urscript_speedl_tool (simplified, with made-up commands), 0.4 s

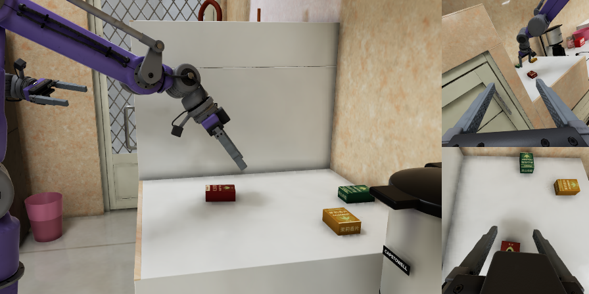R 46 266 920, 58 82 4, 7 0 -100, 70. L -424 127 1110, 95 11 -28, -30 34 -89, 80. Camera 370, 0 25 97, 100 0 0

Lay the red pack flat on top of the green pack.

right: speedl(in_tool([-0.156, -0.020, -0.050, -0.04, 0.00, 0.06]), a=5)
right: rq_move(32)
left: speedl(in_tool([0.000, 0.000, 0.000, 0.00, 0.00, 0.00]), a=5)
left: rq_move(0)
